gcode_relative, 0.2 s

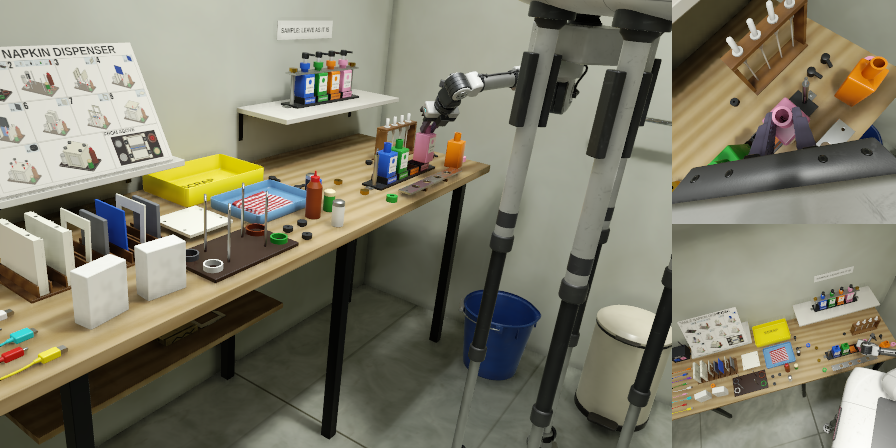R 662 114 155, 67 -1 -74, -2 -100 0, 24. Base. Camera -1062 1085 581, 86 -34 -38, -33 -94 8

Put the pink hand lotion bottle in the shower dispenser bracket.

G91 G1 X15.1 Y1.5 Z-2.3 A0.0 B0.0 C0.0 S19.7
